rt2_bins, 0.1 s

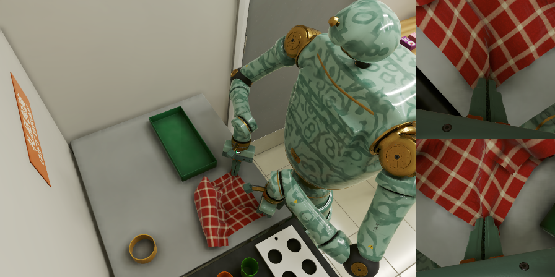R 338 -74 21, 21 28 -94, 81 -59 1, 2. L 314 98 22, 13 -11 -99, -67 -74 0, 2. Base. Camera 661 468 1026, -22 -57 -79, -94 35 1

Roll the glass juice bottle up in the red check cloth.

0 126 128 127 128 128 128 244 127 128 127 128 128 128 255 128 128 128
